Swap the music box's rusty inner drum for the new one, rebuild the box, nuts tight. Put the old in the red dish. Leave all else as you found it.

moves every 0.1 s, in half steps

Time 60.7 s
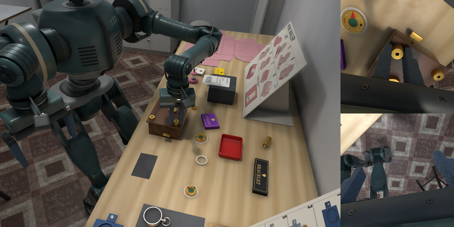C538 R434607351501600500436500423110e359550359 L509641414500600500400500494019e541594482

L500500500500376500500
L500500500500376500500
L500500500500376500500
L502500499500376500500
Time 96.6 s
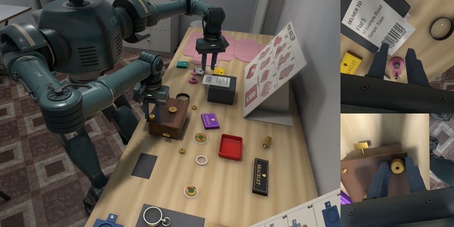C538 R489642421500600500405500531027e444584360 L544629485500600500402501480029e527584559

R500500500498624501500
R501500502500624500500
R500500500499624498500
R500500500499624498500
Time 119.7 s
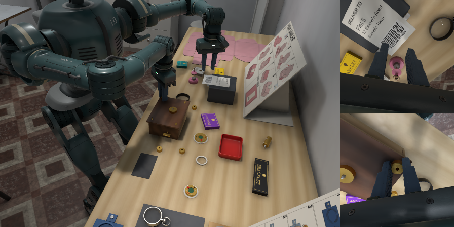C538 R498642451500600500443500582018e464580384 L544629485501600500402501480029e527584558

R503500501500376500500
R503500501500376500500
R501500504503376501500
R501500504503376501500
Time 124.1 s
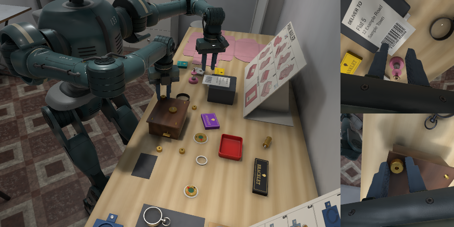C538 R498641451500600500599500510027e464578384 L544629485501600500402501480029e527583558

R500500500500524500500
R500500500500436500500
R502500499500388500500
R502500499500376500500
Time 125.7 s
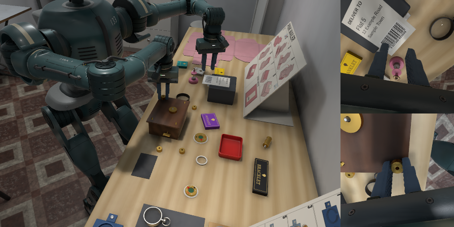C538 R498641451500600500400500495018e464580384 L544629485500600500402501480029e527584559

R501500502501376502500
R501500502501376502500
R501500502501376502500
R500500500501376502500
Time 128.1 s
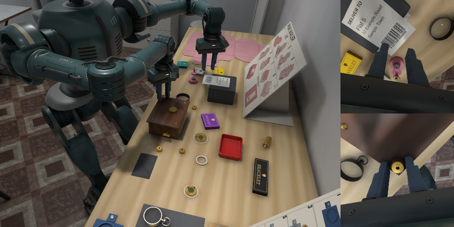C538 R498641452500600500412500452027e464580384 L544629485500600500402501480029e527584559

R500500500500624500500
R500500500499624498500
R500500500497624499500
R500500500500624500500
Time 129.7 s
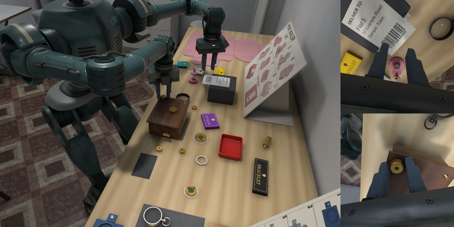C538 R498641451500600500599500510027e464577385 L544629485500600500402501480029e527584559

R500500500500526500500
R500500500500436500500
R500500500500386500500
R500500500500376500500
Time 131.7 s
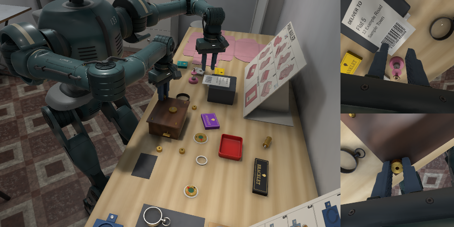C538 R498641451500600500441500419018e464580384 L544629485500600500402501480029e527584559

R500500500501376502500
R500500500501376502500
R500500500501376502500
R500500500500376500500
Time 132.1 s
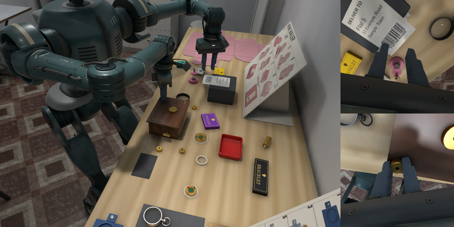C538 R498641451500600500515500401018e464581384 L544629485500600500402501480029e527584559

R500500500500376500500
R500500500500384500500
R500500500500426500500
R500500500500470500500
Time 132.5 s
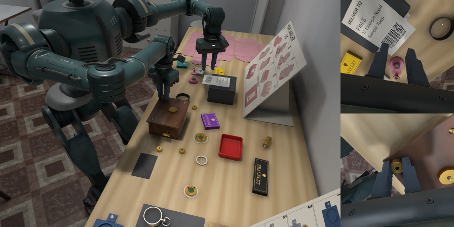C538 R498641452500600500579500439018e464581384 L544629485500600500402501480029e527584559

hold
hold
R500500500500550500510
R500500500500600500509
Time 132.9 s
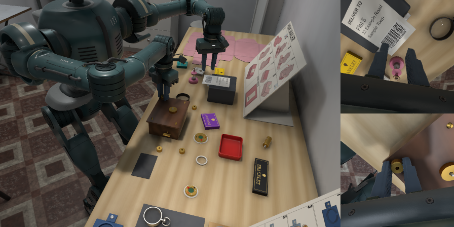C538 R498641451500600500564500423024e464581384 L544629485500600500402501480029e527584559

R500500500500622500500
R500500500500622500500
R500500500500624500500
R500500500500624500500
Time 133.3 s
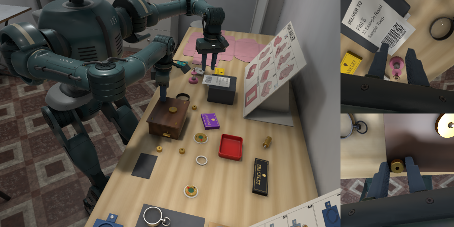C538 R498641451500600500493500400027e464581384 L544629485500600500402501480029e527584559

R500500500500624500500
R500500500500624500500
R500500500500624500500
R500500500500624500500
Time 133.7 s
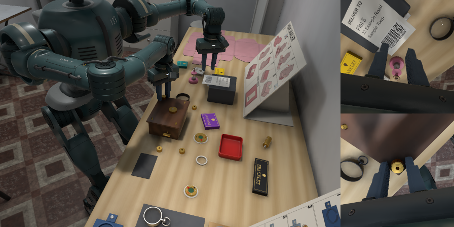C538 R498641451500600500418500443027e464580384 L544629485500600500402501480029e527584559

R500500500500624500500
R500500500500622500500
R500500500500622500500
R500500500499624498500
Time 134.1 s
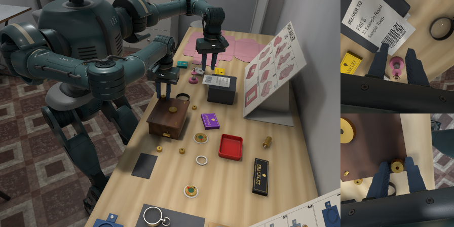C538 R498641451500600500404500527027e464580384 L544629485500600500402501480029e527584559

R500500500497624499500
R500500500500624500500
R500500500500624500500e499506498
R500500500500624500500
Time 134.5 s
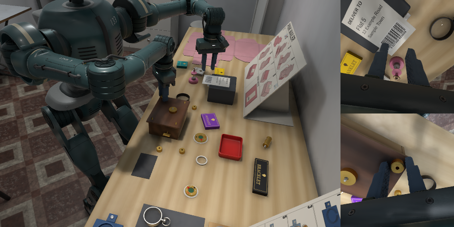C538 R498641451500600500471500596027e464579384 L544629485500600500402501480029e527584559

R500500500500624500500
R500500500500624500500
R500500500500624500500
R500500500498622501500
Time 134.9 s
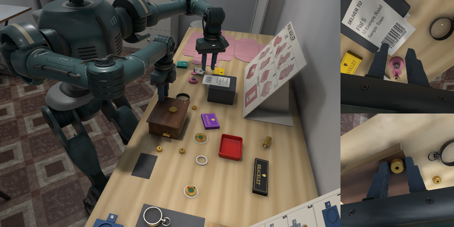C538 R498641451500600500556500583027e464579384 L544629485500600500402501480029e527584559

R500500500498622501500
R500500500500624500500
R500500500500624500500
R500500500500608500482
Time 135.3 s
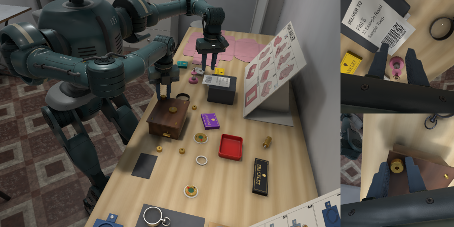C538 R498641451500600500599500511026e464578385 L544629485500600500402501480029e527584559

R500500500500526500500
R500500500500436500500
R500500500500386500500
R500500500500376500500
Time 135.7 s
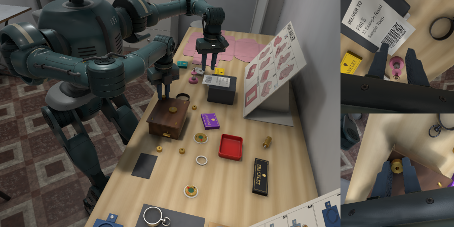C538 R498641452500600500586500551018e464578385 L544629485500600500402501480029e527584559

R500500500500376500500
R500500500500376500500
R500500500500376500500
R500500500500376500500
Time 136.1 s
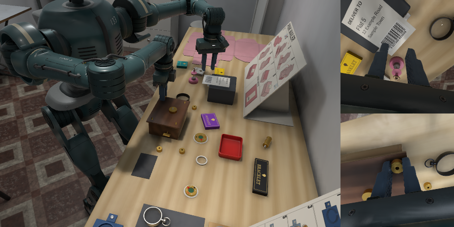C538 R498641451500600500515500599018e464579385 L544629485500600500402501480029e527584559

R500500500501376502500
R500500500501376502500
R500500500500376500500
R500500500500376500500
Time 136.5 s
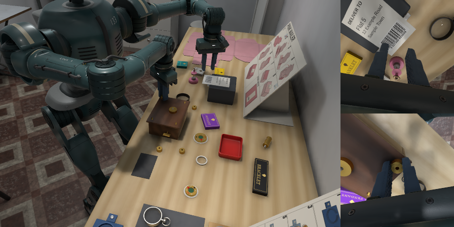C538 R498641451500600500432500574018e464580384 L544629485500600500402501480029e527584559

R500500500501376502500
R500500500501376502500
R500500500500376500500
R500500500501378502500
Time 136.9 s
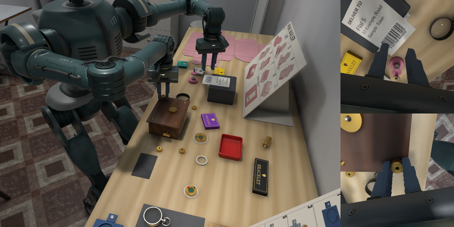C538 R498641451500600500400500494018e464580384 L544629485500600500402501480029e527584559

R500500500501378502500
R500500500501376502500
R500500500501376502500
R500500500500376500500
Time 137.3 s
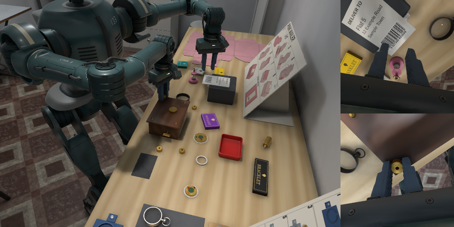C538 R498641451500600500432500426018e464581384 L544629485500600500402501480029e527584559

R500500500500376500500
R500500500501376502500
R500500500501376502500
R500500500500376500500
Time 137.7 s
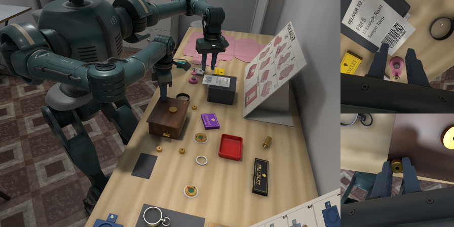C538 R498641451500600500525500403018e464581384 L544629485500600500402501480029e527584559

R500500500500376500500
R500500500500384500500
R500500500500426500500
R500500500500470500500
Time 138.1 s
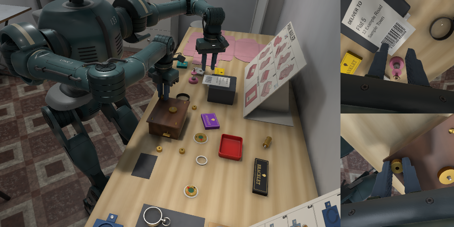C538 R498641451500600500578500438018e464581384 L544629485500600500402501480029e527584559

hold
hold
R500500500500548500510
R500500500500596500509
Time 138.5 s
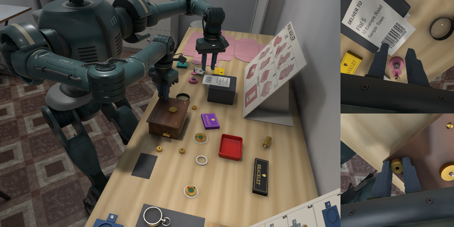C538 R498641451500600500572500431018e464581384 L544629485500600500402501480029e527584559

R500500500500618500500
R500500500500618500500
R500500500500618500500
R500500500500618500500
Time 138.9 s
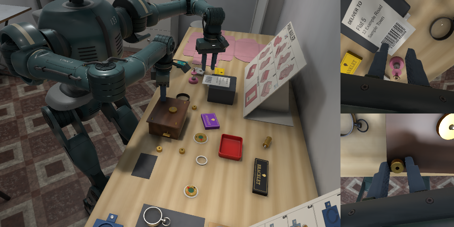C538 R498641451500600500497500400027e464581384 L544629485500600500402501480029e527584559

R500500500500618500500
R500500500500618500500
R500500500500620500500
R500500500500620500500
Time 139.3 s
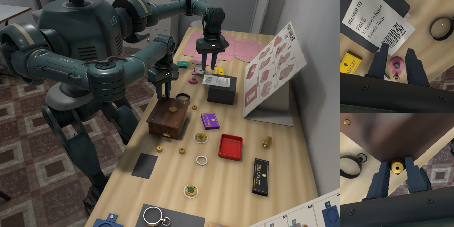C538 R498641451500600500416500445027e464580384 L544629485500600500402501480029e527584559

R500500500500618500500
R500500500500618500500
R500500500500618500500
R500500500500618500500
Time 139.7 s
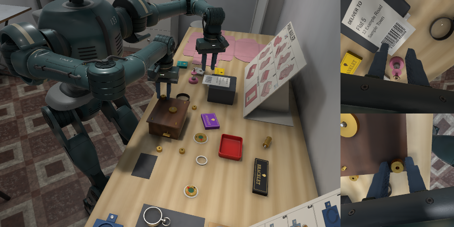C538 R498641452500600500401500516027e464580384 L544629485500600500402501480029e527584559

R500500500499620498500
R500500500499620498500
R500500500500618500500
R500500500500618500500
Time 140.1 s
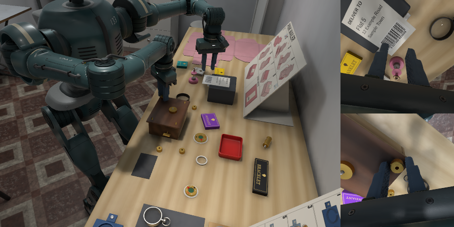C538 R498641452500600500456500590027e464579384 L544629485500600500402501480029e527584559

R500500500500618500500
R500500500500618500500
R500500500500618500500
R500500500500620500500e500500500
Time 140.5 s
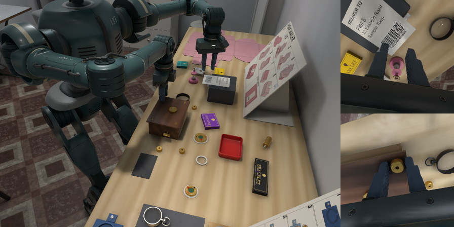C538 R498641451500600500539500592027e464578384 L544629485500600500402501480029e527584559

R500500500500620500500
R500500500500604500482
R500500500500524500500
R500500500500438500500
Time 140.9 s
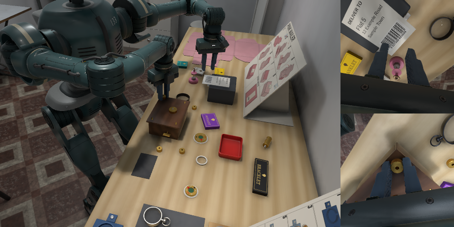C538 R498641451500600500573500568019e464578384 L544629485500600500402501480029e527584558

R500500500500392500500
R500500500500382500500
R500500500500382500500
R500500500500382500500
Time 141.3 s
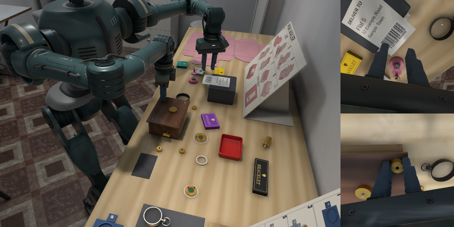C538 R498641451500600500499500600018e464579384 L544629485500600500402501480029e527584558

R500500500500382500500
R500500500500382500500
R500500500500382500500
R500500500500382500500
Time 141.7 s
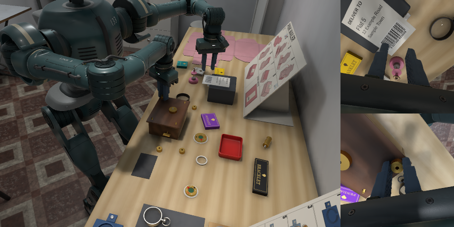C538 R498641452500600500424500565018e464580384 L544629485500600500402501480029e527584558

R500500500500382500500
R500500500500382500500
R500500500500382500500
R500500500500382500500
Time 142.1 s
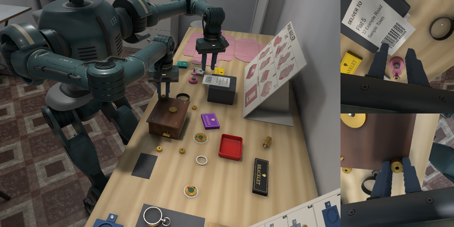C538 R498641452500600500401500486018e464580384 L544629485500600500402501480029e527584558

R500500500500382500500
R500500500500382500500
R500500500500382500500
R500500500500382500500
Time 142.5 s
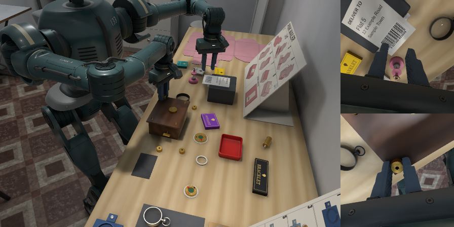C538 R498641452500600500436500423018e464581384 L544629485500600500402501480029e527584558

R500500500500382500500
R500500500500380500500
R500498500500380500500
R500498500498380501500
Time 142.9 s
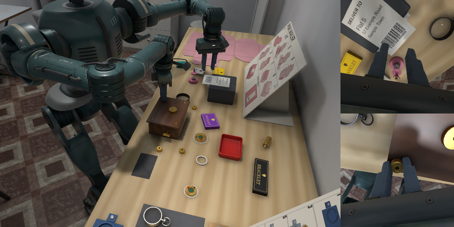C538 R498641451500600500526500404018e464581384 L544629485500600500402501480029e527584558

R500498500500378500500
R500498500500386500500
R500498500500426500500
hold
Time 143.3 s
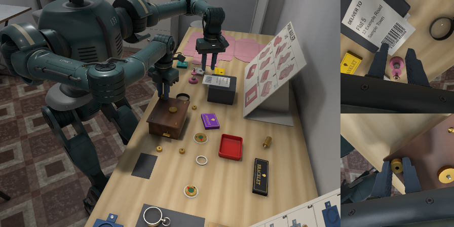C538 R498640451500600500579500439018e464581384 L544629485500600500402501480029e527584558

hold
R502500499500500500500
hold
R500500500
R500498500
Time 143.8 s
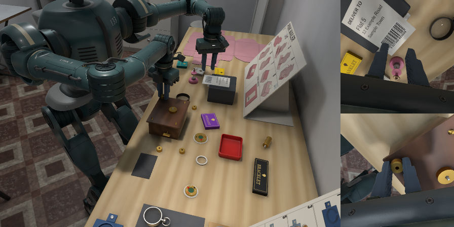C538 R498640451500600500580500440018e464581384 L544629485500600500402501480029e527584558

R500490500
R499478498500504500500
R493464485500526500500
R487458466500554500500
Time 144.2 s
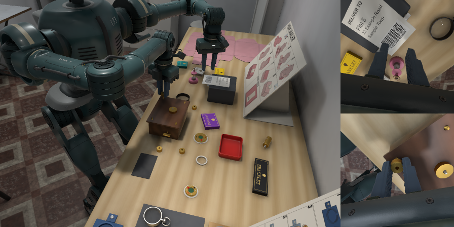C538 R498636450500600500575500434018e464579383 L544629485500600500402500480029e527584558

R479468435500582500500
R469488409500600500500
R461498393500610500500
R460500389501612502500
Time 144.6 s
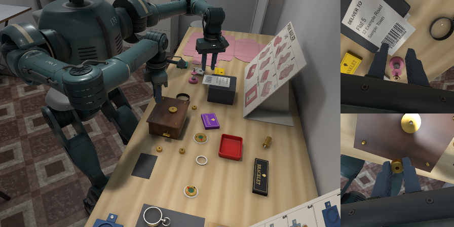C538 R493632436501600500528500404018e453576368 L544629485500600500402500480029e527584559

R461500391501612502500
R461502393499612503500
R464512400498612501500
R470530413498610501500
